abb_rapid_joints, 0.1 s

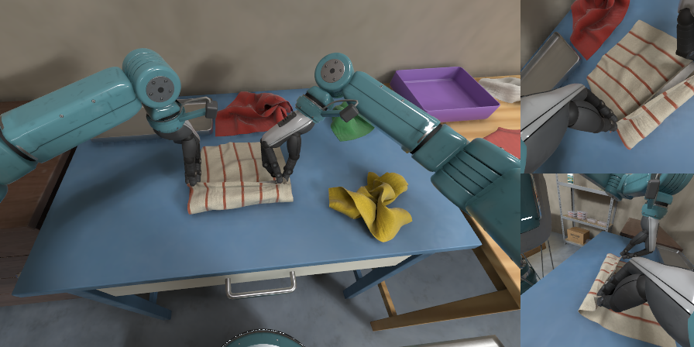R joints 69 24 -56 74 101 -90 -36, 473 -80 832, -49 2 -87, 5 100 0, 0, tips 14 38 125, 20 49 125, 5 46 124. L joints 82 26 -74 90 72 -96 60, 492 107 826, -60 0 -80, -80 0 60, 0, tips 15 -41 126, 22 -51 126, 3 -48 126. Torso joints 218. Base. Head -6 54. Camera 179 -7 1261, 58 -6 -81, -10 -99 0
T_ROB_R: MoveAbsJ [69.0,24.0,-55.7,73.6,100.8,-90.2,-35.8], vmax, fine, tool0;
T_ROB_R: g_MoveTo 0.0;
T_ROB_R: Set_thumb [13.8,37.9,124.9];
T_ROB_R: Set_index [20.2,49.4,125.2];
T_ROB_R: Set_middle [4.6,45.6,124.0];
T_ROB_L: MoveAbsJ [81.9,26.3,-74.5,89.6,72.1,-95.7,59.8], vmax, fine, tool0;
T_ROB_L: g_MoveTo 0.0;
T_ROB_L: Set_thumb [14.8,-41.0,125.8];
T_ROB_L: Set_index [22.3,-51.4,125.9];
T_ROB_L: Set_middle [3.4,-47.9,125.7];
Set_torso [217.8];
Set_base [0.0,0.0,0.0];
Set_head [-5.8,54.3];

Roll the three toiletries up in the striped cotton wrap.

T_ROB_R: MoveAbsJ [69.0,23.7,-55.7,72.5,101.0,-90.5,-36.3], vmax, fine, tool0;
T_ROB_R: Set_thumb [16.7,53.7,119.9];
T_ROB_R: Set_index [19.6,38.7,121.5];
T_ROB_R: Set_middle [4.0,44.7,123.5];
T_ROB_L: MoveAbsJ [81.7,25.7,-74.7,87.9,72.0,-95.6,58.9], vmax, fine, tool0;
T_ROB_L: Set_thumb [15.8,-56.0,121.0];
T_ROB_L: Set_index [20.6,-41.6,122.1];
T_ROB_L: Set_middle [4.1,-43.6,123.3];
Set_base [0.1,0.1,0.0];
